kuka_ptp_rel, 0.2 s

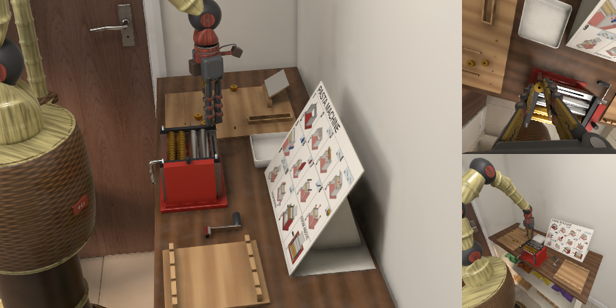R joints -36 4 44 92 0 41 168, 443 302 160, -1 -1 -100, 74 -67 0, 22. Torso joints 272. Base. Camera 1177 -1131 1026, -37 77 -52, 91 40 -5

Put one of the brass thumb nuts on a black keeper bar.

PTP_REL {A1 0.03, A2 -0.03, A3 0.01, A4 0.02, A5 0.02, A6 -0.01, A7 -0.05}
GRIP(32.3)
